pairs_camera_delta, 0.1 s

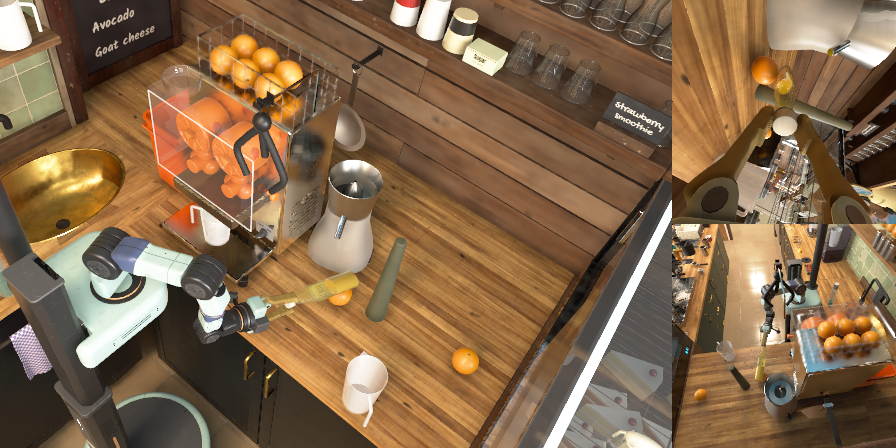R -118 199 1426, 77 -17 62, 33 -73 -60, 25. Camera 2264, 13 -64 -76

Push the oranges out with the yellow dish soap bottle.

position x=-27 y=+6 z=-15 rotation rx=-0.3 ry=-0.5 rz=+0.2 grip=-25
